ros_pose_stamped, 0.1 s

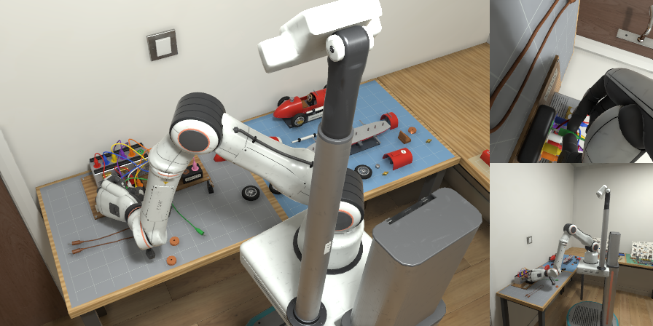R 611 320 69, 75 -55 -36, 60 80 2, 0, tips 25 51 155, 26 77 157, 10 62 94, -14 59 84, -31 58 76. Base. Camera -463 567 1269, 58 -36 -73, -54 -84 -1
pose: {position: {x: 0.6109, y: 0.3196, z: 0.0686}, orientation: {x: 0.269, y: 0.781, z: -0.170, w: 0.538}}
gripper: {position: 0.0000}
thumb: {thumb_x: 0.0247, thumb_y: 0.0513, thumb_z: 0.1547}
index: {index_x: 0.0262, index_y: 0.0774, index_z: 0.1572}
middle: {middle_x: 0.0096, middle_y: 0.0622, middle_z: 0.0942}
ring: {ring_x: -0.0143, ring_y: 0.0592, ring_z: 0.0839}
little: {little_x: -0.0308, little_y: 0.0580, little_z: 0.0760}
base: {forward: 0.0000, left: 0.0000, turn_left: 0.000}

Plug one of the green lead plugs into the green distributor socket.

pose: {position: {x: 0.6124, y: 0.3190, z: 0.0678}, orientation: {x: 0.267, y: 0.781, z: -0.169, w: 0.538}}
gripper: {position: 0.0001}
thumb: {thumb_x: 0.0254, thumb_y: 0.0552, thumb_z: 0.1532}
index: {index_x: 0.0270, index_y: 0.0729, index_z: 0.1551}
middle: {middle_x: 0.0095, middle_y: 0.0622, middle_z: 0.0943}
ring: {ring_x: -0.0149, ring_y: 0.0596, ring_z: 0.0834}
little: {little_x: -0.0304, little_y: 0.0578, little_z: 0.0762}
base: {forward: 0.0000, left: -0.0001, turn_left: 0.000}
